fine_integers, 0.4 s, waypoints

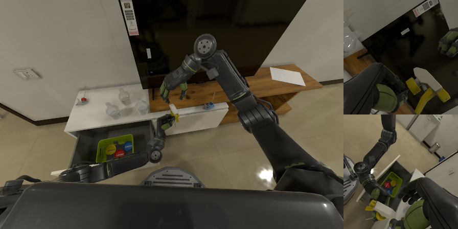R 437 3 760, 0 0 -100, -32 95 0, 46, tips 15 16 124, 21 77 125, 4 77 126, -13 78 122, -28 80 109. L 438 2 626, 59 -79 16, -80 -60 -2, 0, tips 15 -40 123, 21 -50 125, 4 -46 123, -12 -46 122, -27 -48 109. Base. Camera 93 3 1139, 57 2 -82, 4 -100 0
43686,282,76045,5033,-30980,48,4586,1475,1646,12446,2077,7726,12518,385,7739,12557,-1256,7784,12181,-2753,7986,10938,43751,186,62579,15050,-7708,17887,0,1530,-4049,12318,2106,-4991,12504,402,-4644,12350,-1232,-4648,12168,-2748,-4829,10895,0,0,0

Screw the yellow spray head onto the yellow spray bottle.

43731,472,72407,6021,-30777,60,4619,1476,1660,12463,2075,7744,12520,387,7696,12569,-1259,7850,12174,-2757,8005,10920,43820,447,62563,15552,-8656,17730,0,1579,-5655,11629,1975,-3932,12112,461,-4246,12086,-1214,-4540,12131,-2701,-4778,10875,-3,17,0
